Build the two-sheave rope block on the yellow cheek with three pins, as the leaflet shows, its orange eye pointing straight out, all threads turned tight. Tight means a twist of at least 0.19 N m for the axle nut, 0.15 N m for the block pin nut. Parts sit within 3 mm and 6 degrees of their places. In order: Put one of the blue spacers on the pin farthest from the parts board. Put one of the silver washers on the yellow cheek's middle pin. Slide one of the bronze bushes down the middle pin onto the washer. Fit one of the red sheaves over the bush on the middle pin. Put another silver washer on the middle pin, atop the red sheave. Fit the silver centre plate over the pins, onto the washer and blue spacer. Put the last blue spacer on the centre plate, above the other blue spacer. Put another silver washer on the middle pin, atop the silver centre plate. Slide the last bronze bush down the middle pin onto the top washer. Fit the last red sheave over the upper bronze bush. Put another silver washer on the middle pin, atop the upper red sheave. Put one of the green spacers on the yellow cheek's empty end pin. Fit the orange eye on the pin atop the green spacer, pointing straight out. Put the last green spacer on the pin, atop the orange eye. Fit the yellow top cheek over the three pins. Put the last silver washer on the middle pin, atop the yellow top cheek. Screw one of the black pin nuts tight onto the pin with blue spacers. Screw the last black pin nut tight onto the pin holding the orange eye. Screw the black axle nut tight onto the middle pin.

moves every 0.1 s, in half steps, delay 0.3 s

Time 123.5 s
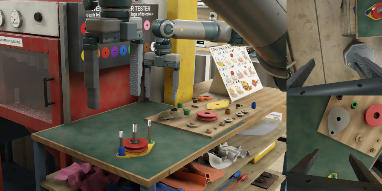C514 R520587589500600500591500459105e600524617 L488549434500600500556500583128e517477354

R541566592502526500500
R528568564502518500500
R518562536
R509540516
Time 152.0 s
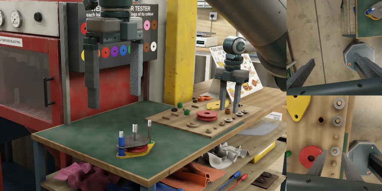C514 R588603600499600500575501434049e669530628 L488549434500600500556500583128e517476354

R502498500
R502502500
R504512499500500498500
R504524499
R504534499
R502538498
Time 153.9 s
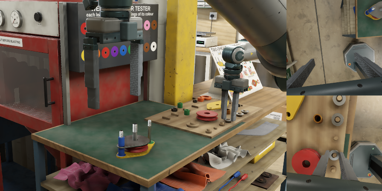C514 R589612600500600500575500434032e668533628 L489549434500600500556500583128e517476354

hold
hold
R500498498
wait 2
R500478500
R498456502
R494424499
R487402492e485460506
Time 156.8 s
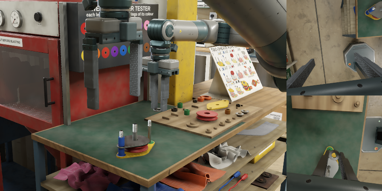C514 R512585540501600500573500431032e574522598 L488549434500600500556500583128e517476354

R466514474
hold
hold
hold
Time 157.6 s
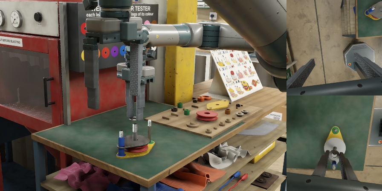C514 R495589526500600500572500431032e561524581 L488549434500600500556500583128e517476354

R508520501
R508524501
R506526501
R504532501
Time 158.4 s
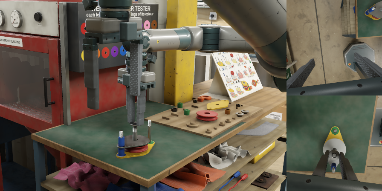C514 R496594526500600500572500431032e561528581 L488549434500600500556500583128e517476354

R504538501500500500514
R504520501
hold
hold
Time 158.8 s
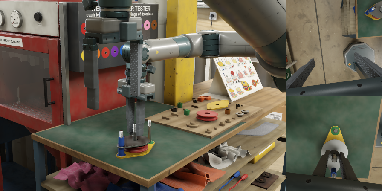C514 R495603526500600500572500431032e561532581 L488549434500600500556500583128e517476354

hold
hold
hold
hold
R504498501
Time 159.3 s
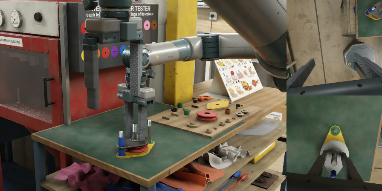C514 R496606526500600500572500431046e561534581 L488549434500600500556500583128e517476354

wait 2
R504482501
R506464503
R516436513
R529420529
R555422556
R579436581500500500497
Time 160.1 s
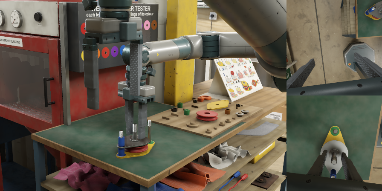C514 R496602527500600500572500431046e561532581 L488549434500600500556500583128e517476354

R598458600
R611478612
R616490617e614492607
R617496620
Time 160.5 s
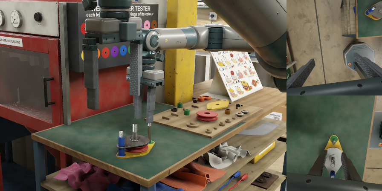C514 R506591537500600500572501431043e571525594 L488549434500600500556500583128e517476354

R619498620
R619498620
R619500620
R619500620500500500497
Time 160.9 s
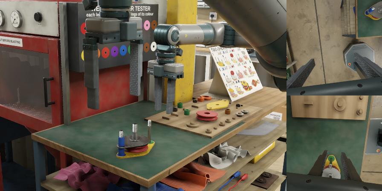C514 R524590556499600500572501431043e590524611 L488549434500600500556500583128e517477354

R619500620
R619498620e654498551
R619498620500500498500e653496541
R617498620e653498530
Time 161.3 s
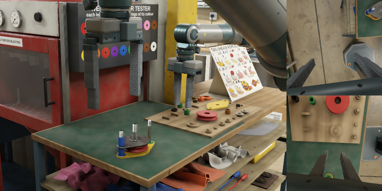C514 R542590575499600500572501431040e614525623 L488549434500600500556500583128e517477354

R617500620e652496522
R617500620
R616502617
R614506615500500500497
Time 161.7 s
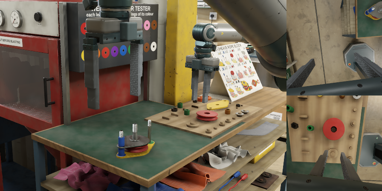C514 R561590595499600500572500431040e639525629 L489549434500600500556500583128e517477354

R609514612
R605522607
R593538595
R581550581502500498500
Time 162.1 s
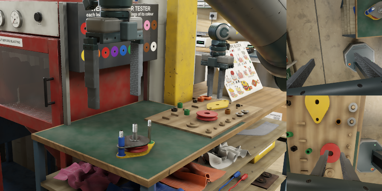C514 R579591614499600499572500431037e663525629 L489549434500600500556500583128e517477354

R557556557
R537554535
R518538515
hold
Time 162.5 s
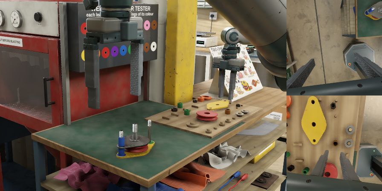C514 R592598628500600499572500431037e677527627 L489549434500600500556500583128e517477354

hold
hold
hold
hold
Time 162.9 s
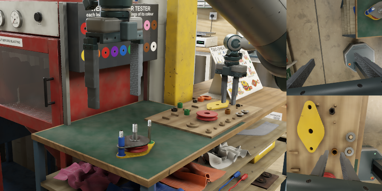C514 R594603630500600500572500431037e679529626 L489549434500600500556500583128e517476354

R500498498
R499498496
hold
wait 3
R500510498
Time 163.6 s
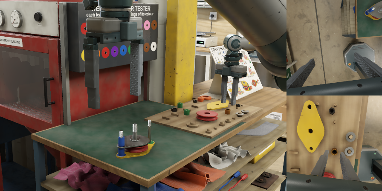C514 R594603629500600500572500431037e679529626 L489549434500600500556500583128e517476354

R501522496
R503534496
R502540498
R502538498e496506501
R502534498e489502502
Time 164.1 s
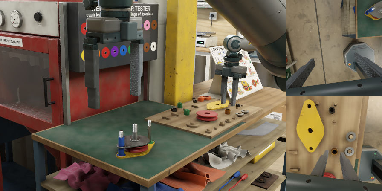C514 R594605629500600500572500431037e678529626 L489549434500600500556500583128e517476354

R500520498e496502501
Re496500501
hold
R502500498500500500477
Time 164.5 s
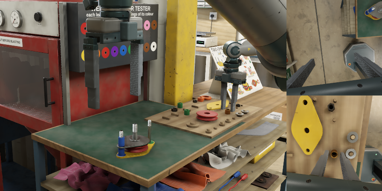C514 R594611629500600500572500431037e678530626 L489549434500600500556500583128e517477354

hold
hold
hold
hold
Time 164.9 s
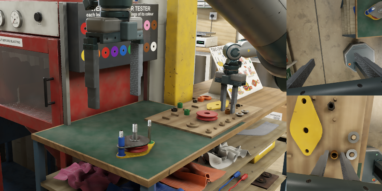C514 R594612629500600500572500431024e678530626 L489549434500600500556500583128e517477354

hold
R500482500
R500460498
R499428496
R493404491
R480390474
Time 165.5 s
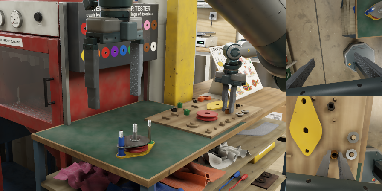C514 R594610629500600500572500431023e678530626 L489549435500600500556500583128e517477354

R461388455
R435404430
R414426410e398476517
R399452393e375482519
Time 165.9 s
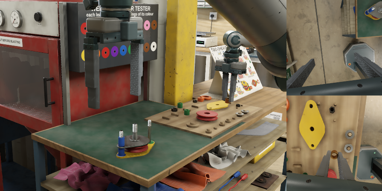C514 R591595626500600500572500431023e676526627 L489549434500600500556500583128e517476354

R390472384e362484513 Le498502502
R387486377
R384494374
R384496374
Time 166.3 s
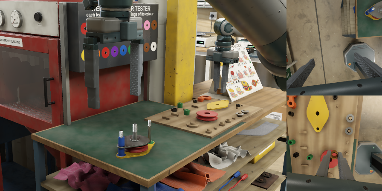C514 R576585611500600500572500431023e659523630 L488549434500600500556500583128e517476354

R382498374
R382498374e337494468
R382498374
R384498374
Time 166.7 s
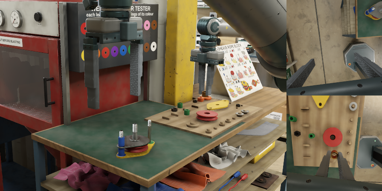C514 R557584591501600500572500431023e633522628 L488549434500600500556500583128e517477354

R384498372
R384498374500502502500
R384498374
R385498377
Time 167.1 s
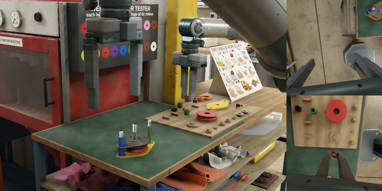C514 R538584571501600500572500431023e607521620 L488549434500600500556500583128e517477354

R385500377e367498400
R387500379e378496396
R390502384e385496389
R399506391
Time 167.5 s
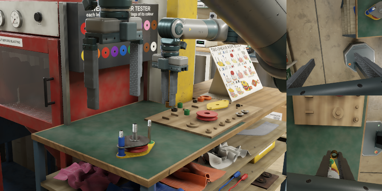C514 R522584554501600500572500430023e589521610 L488549434500600500556500583128e517477354

R407508401
R426512422
R447516444
R471512469
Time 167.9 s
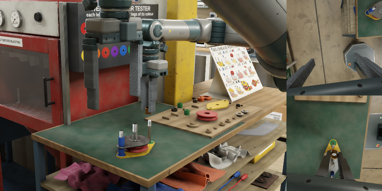C514 R502586533501600501572500430023e566521588 L488549434500600500556500583128e517477354

R488506486
hold
hold
hold
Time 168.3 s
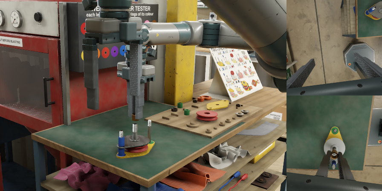C514 R495588526500600500572500430023e560522580 L488549434500600500556500583128e517477354

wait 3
R504498503
R505498505
hold
R504498503
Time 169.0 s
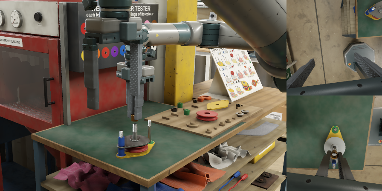C514 R495588525500600500572500430023e560522580 L488549434500600500556500583128e517477354

hold
hold
R505508497
R505518497
R507526497
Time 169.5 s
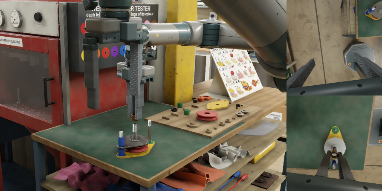C514 R495588526500600500572500430023e561522580 L488549434500600500556500583128e517477354

R504532499
R504546499498500500500
R502560500
R502562500
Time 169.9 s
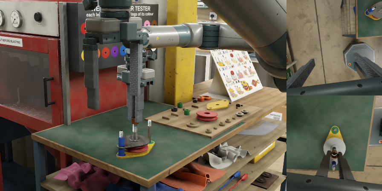C514 R495592525500600500572500430023e560524580 L488549434500600500556500583128e517477354

R504556501500500500511
R504536501
R504518501
hold
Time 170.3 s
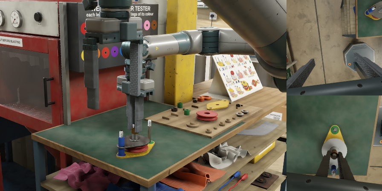C514 R495601525501600500572499430031e561530580 L488549434500600500556500583128e517477354

hold
hold
R507490505
R518482515500500500508
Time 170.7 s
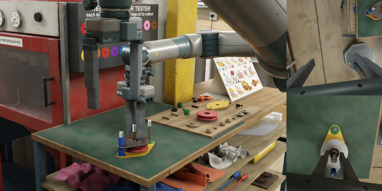C514 R495604525501600500572500430034e561532580 L488549434500600500556500583128e517477354

R538482541
R562488565500500500509
R585494594
R602498613500500500509
R613500623
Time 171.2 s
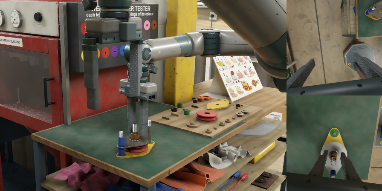C514 R500602530500600500572500430051e564530586 L488549434500600500556500583128e517477354

R616500626500500500508
R618500626
R616500626500500500509
R616500628
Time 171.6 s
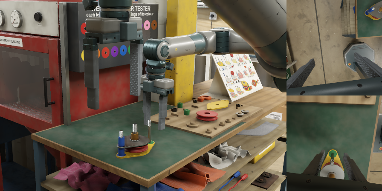C514 R516602549500600500572500430068e581530604 L488549434500600500556500583128e517477354

R616500628500500498509e641492575
R616500628
R616500628500500498509
R616500626
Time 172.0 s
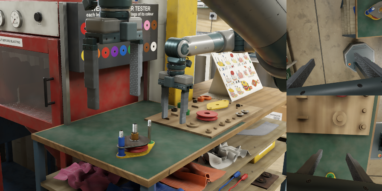C514 R534602569499600500572501430086e604530619 L488549434500600500556500583128e517477354

R616500626500500498506
R610500616
R599500606500500498503e625492517
R579500585
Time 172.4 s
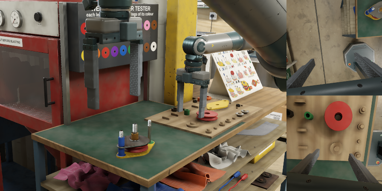C514 R552602589500600500572500430101e628529627 L488549434500600500556500583128e517477354

R558498563
R536500537
hold
hold
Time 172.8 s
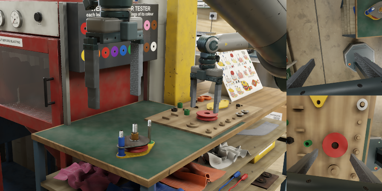C514 R565602605500600500572500431104e647528630 L489549434500600500556500583128e517477354

hold
hold
hold
hold
hold
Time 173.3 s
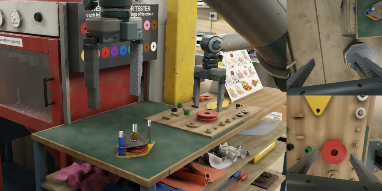C514 R567603607500600500572500430104e649528630 L488549434500600500556500583128e517477354

R500498498
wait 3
R502510498
R502524498502500502500
R502538498
R502544500
R500542500
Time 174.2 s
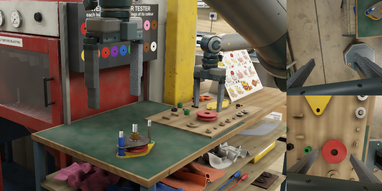C514 R567603607500600500572500430104e649529630 L489549434500600500556500583128e517477354

R500536500
R500524498
hold
hold
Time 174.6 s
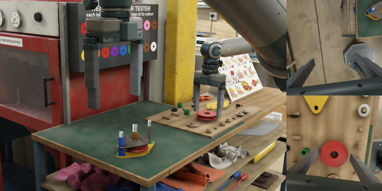C514 R567610607500600501572500430104e649532630 L489549434500600500556500583128e517477354

R502500500500500500476
R502498500
hold
hold
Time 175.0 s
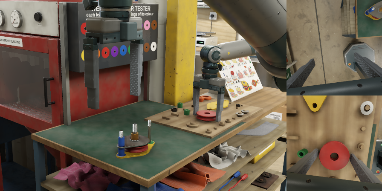C514 R567612607500600501572501430104e648533630 L488549434500600500556500583128e517477354

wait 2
R502482500
R500462498
R493430491
R484402477e479454503
R463394453
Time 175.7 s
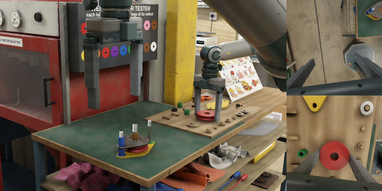C514 R567612607500600500572500430089e649533630 L488549434500600500556500583128e517477354

R443396431
R421418407
R405440394
R396464383
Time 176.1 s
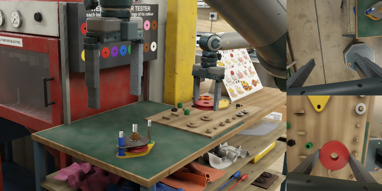C514 R563597601500600500572501430089e643526630 L489549435500600500556500583128e517477354

R393480376e347488459
R390488372e344490449
R388492371
R388492371
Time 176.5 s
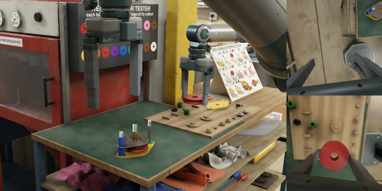C514 R549590586500600501572500430089e627523627 L488549434500600500556500583128e517477354

R388494371
R390494372
R390494372
R390494373498500502500
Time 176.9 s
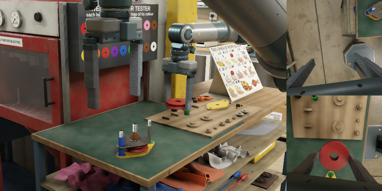C514 R528590563500600501572500430089e596522615 L488549434500600500556500583128e517477354

R390492375
R396492383
R407492395
R427494414
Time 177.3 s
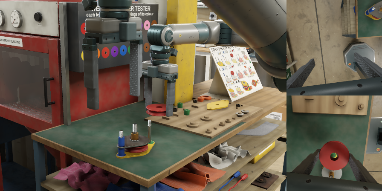C514 R510590543501600500572499430089e575523598 L488549434500600500556500583128e517477354

R446494438
R470494464
hold
hold
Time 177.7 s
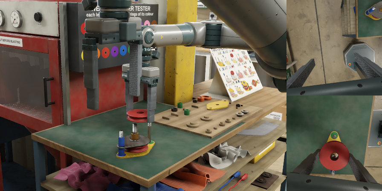C514 R497590527501600500572499430089e562523583 L488549434500600500556500583128e517477354

R502492500
hold
hold
hold
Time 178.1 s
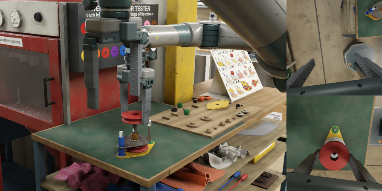C514 R495590526500600500572500430089e561523581 L488549434500600500556500583128e517477354

hold
R506492503
hold
hold
hold
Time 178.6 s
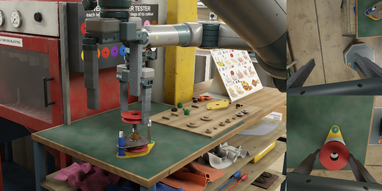C514 R495590525500600500572500430089e560523580 L488549434500600500556500583128e517477354

hold
R502506498
R503518496502500500500
R503536496
R504544499
R504544501
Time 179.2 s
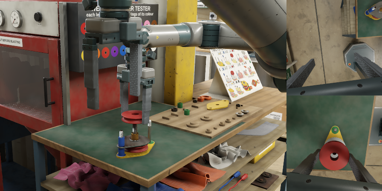C514 R495590526500600500572500430089e561524581 L488549434500600500556500583128e517477354

R504536501
R504524501
R504514499
R504506501
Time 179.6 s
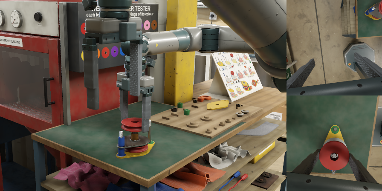C514 R495598525500600501572500430089e560528580 L488549434500600500556500583128e517477354

hold
hold
hold
R502494502
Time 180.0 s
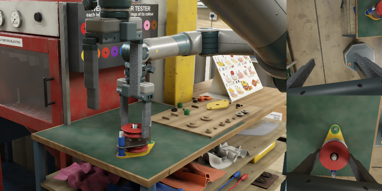C514 R495601525500600501572500430089e560529580 L488549434500600500556500583128e517477354

hold
R502492500
R502492498
R503490496500500500500
